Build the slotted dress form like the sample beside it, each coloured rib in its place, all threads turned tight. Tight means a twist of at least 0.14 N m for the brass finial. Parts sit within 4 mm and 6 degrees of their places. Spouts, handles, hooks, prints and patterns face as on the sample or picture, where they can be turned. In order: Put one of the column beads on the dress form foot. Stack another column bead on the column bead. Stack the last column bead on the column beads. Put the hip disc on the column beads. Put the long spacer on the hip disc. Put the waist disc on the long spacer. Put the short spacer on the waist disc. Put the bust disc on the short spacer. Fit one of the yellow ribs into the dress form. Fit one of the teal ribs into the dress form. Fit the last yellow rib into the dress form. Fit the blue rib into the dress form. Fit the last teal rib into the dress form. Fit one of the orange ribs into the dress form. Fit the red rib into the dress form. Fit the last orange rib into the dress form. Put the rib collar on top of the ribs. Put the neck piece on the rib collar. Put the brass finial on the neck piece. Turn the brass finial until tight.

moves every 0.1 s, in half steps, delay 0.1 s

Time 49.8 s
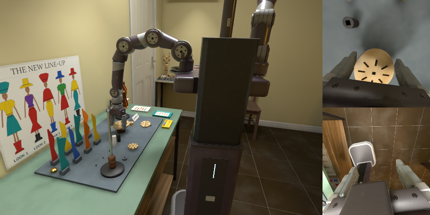C520 R651572559500600499599500490094e638452532 L437641526499600500415499553090e454517525

L576512439e500504452
Re504496504 L564516450500502500500e497514458
L543522460
L527528471
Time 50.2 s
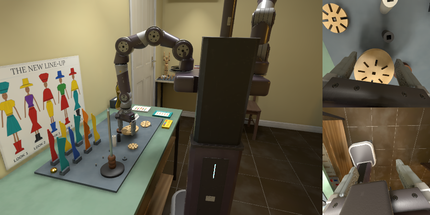C520 R651572559499600499599500490094e639452533 L452644513499600500415499553090e454517515

L511534484
L506536494
L502528498
L500516500500500500510
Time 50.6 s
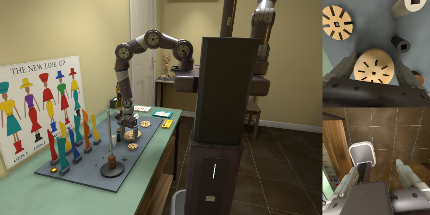C520 R651572559499600499599500490094e639452533 L454651510500600500415500553090e455524511

L500506500
L502500500
hold
hold
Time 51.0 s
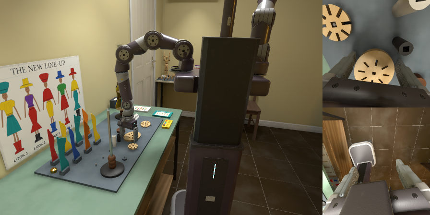C520 R651572559499600499599500490094e639452533 L454653510500600500415500553094e455526511

hold
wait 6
L502498502
hold
hold
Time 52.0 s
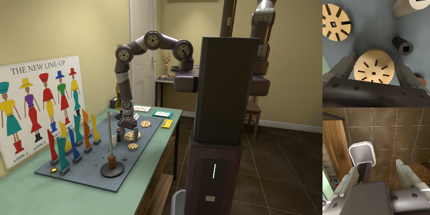C520 R651572559500600499599500490094e639452533 L454653511500600500415500553094e455526511

hold
L500488498
L500478498498500502500
L500468498494500506500
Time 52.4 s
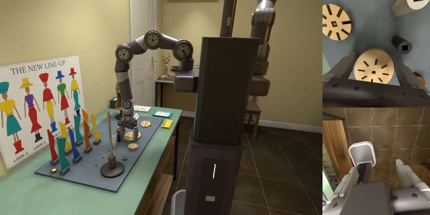C520 R651572559500600499599500490094e639452533 L454651510500600500415500553094e455526511

L500462498488500510500
L498462496475500515500
L498464494463500523500
L498460492453500528500
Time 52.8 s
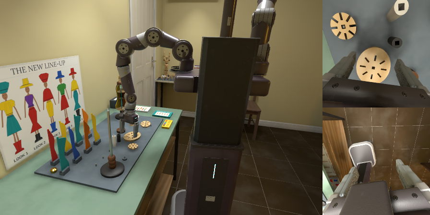C520 R651572559500600499599500490094e639452533 L454644510491599487415499553094e454519516

L500456494449500532500
L504460498453500530500
L506470502459500527500
L506486504463500523500
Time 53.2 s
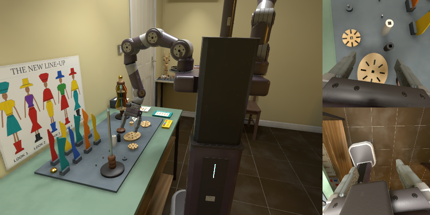C520 R651572560500600499599500490094e639452533 L454636509471585455415500553094e459519538

L506500504465500521500
L504512502465500523500
L500516500465500525500
L502514498471500519500
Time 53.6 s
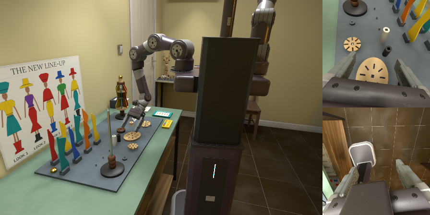C520 R651572560500600499599500490094e639452533 L455637510460565435415500553094e467530554

L502508496482500513500
L500504496492502508500
hold
L502498498500500500500
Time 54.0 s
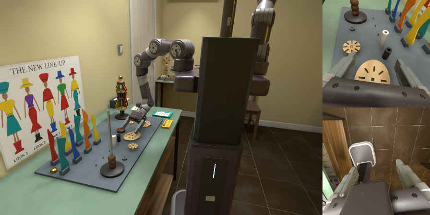C520 R651573560499600499599500490094e639452533 L455638510454553428415500553094e473541560

hold
hold
L500512500
L498526498
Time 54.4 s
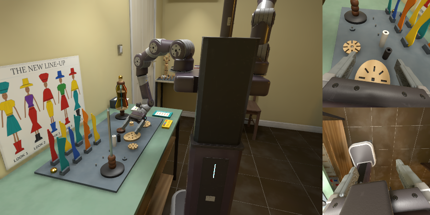C520 R651573560499600499599500490094e639452533 L455639510455553428415500553094e473541560

L498538498500502500500
L496542498
L498536500
L502524500
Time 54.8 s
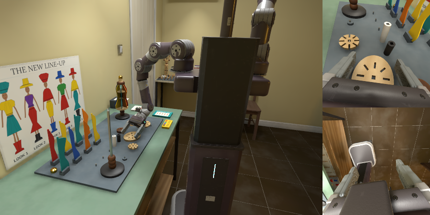C520 R651572560499600499599500490094e639452533 L454647510454552428416500554094e474548558

L502512500
L500502498502500498460
L500498498502500498460
L502498498500500500490
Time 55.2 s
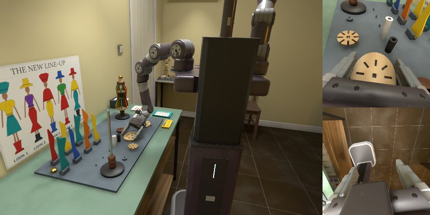C520 R651573560499600499599500490094e639452533 L454649510455553428416500554091e475551557

L502498500500500500490
L500498500500500500490
hold
hold
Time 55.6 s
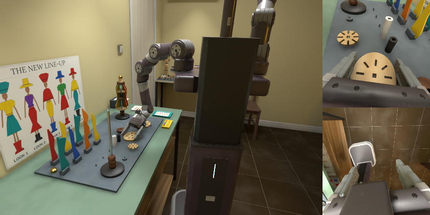C520 R651573560499600499599500490094e639452533 L454649510455553428416500554091e475551557

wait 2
L502486498
L502474498
L502468500502498502500
L502470500504496504500
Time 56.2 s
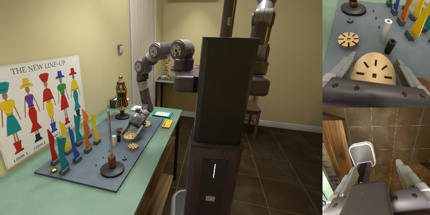C520 R651572560500600499599500490094e639452533 L454647510455553429416500554091e474548558

L504478502506494508500
L506486504510490512500
L508488506511486514500
L508488506511484516500
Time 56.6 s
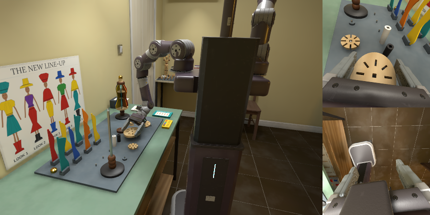C520 R651573560500600499599500490094e639452533 L455642511455554429414493550091e474544559

L506488506513482518500
L508486504513482520500
L508484504513484520500
L506484502511484520500
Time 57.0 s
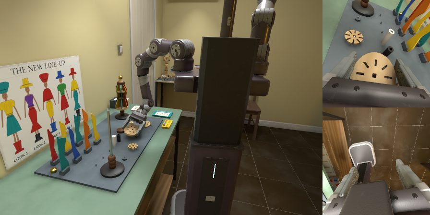C520 R651573560500600499599500490094e639452533 L456640512456555429410477537091e475541561

L506482498513482518500
L504482498515482521500
L504480498515480523500
L506478496515478525500
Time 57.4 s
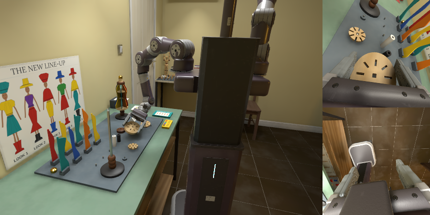C520 R651573560500600499599500490094e639452533 L457637513457555429411460522091e475537562

L506476496517476527500
L504476494519474529500
L504474490519472531500
L504474490519470533500
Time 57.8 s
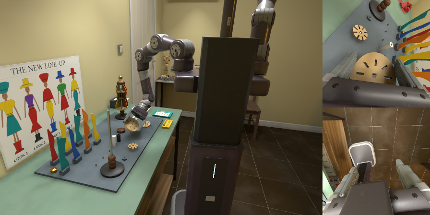C520 R651573560500600499599500490094e639452533 L458632512459556428419441501091e475532562

L502474490519470533500
L502474488519472533500
L502472486521470535500
L503472484523468539500
